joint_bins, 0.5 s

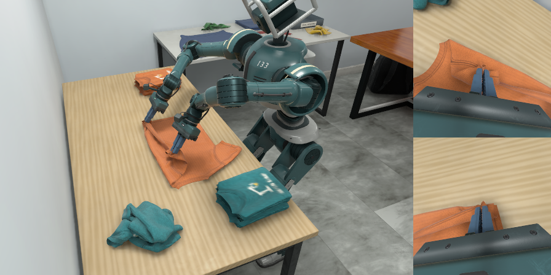R joints 64 60 -82 116 -141 65 65, 514 -256 825, 60 -1 -80, 0 -100 2, 4. L joints 107 12 -123 111 -119 71 125, 472 49 851, 56 13 -82, 27 -96 3, 4. Torso joints 332. Base. Camera 723 1043 1619, -30 -76 -57, -93 36 0

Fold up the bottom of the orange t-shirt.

110 137 123 143 86 119 151 12 110 107 122 137 114 157 194 0 129 128 128 128
